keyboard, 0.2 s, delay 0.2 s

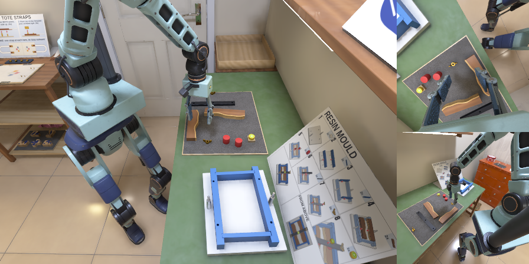R -19 579 682, 1 100 -1, -94 1 34, 71. Base. Camera 709, -3 70 72, 100 4 0

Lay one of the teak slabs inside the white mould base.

> a13 f8 w42 q6
